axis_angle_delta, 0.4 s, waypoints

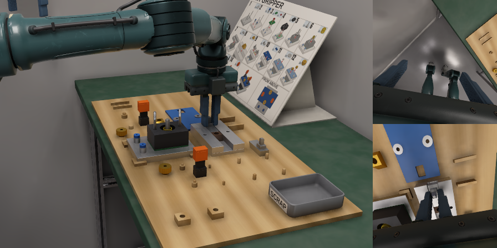R 572 -337 46, 0 0 -100, 81 -58 0, 13. L 489 169 255, 0 0 -100, 0 -100 0, 110. Base. Camera -305 -877 484, 75 52 -40, 57 -82 1

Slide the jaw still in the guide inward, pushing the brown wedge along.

right position: -2.0 -2.9 0.1; rotation: 0.01 -0.06 1.00 0.5; gripper: 0.4
base: 0.0 0.0 0.0
